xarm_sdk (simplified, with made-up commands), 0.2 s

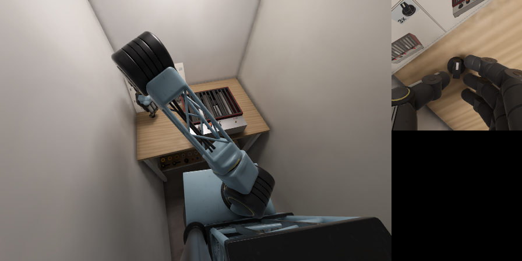R 684 445 63, -1 -2 -100, -51 -86 2, 19, tips 0 -22 176, 30 19 178, 0 20 179, -30 19 178. Base. Camera 9 195 794, 53 -7 -84, -13 -99 0
arm.set_servo_cartesian([684.0, 445.1, 63.4, 178.8, 0.0, -30.7])
arm.set_gripper_position(107)
arm.move_thumb(0.0, -22.3, 175.7)
arm.move_index(30.3, 19.3, 178.0)
arm.move_middle(0.0, 20.1, 178.6)
arm.move_ring(-30.3, 19.4, 178.3)
base.move(0.0, 0.0, 0.0)

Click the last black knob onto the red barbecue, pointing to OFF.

arm.set_servo_cartesian([684.1, 444.7, 60.3, 178.8, 0.0, -30.6])
arm.set_gripper_position(106)
arm.move_thumb(0.0, -22.4, 175.6)
arm.move_index(30.3, 18.6, 178.0)
arm.move_middle(0.0, 20.6, 178.6)
arm.move_ring(-30.3, 19.4, 178.2)
